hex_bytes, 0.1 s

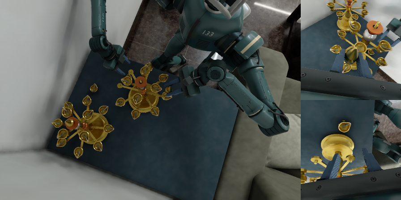R -127 953 356, 40 90 -15, 36 0 93, 54. L 74 808 205, -74 65 -17, -22 1 98, 27. Base. Camera 1120, 0 98 20, 100 0 0

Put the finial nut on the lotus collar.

88B7F18D18E178799383591E88D7FC96F7FB6BDFD7800800800
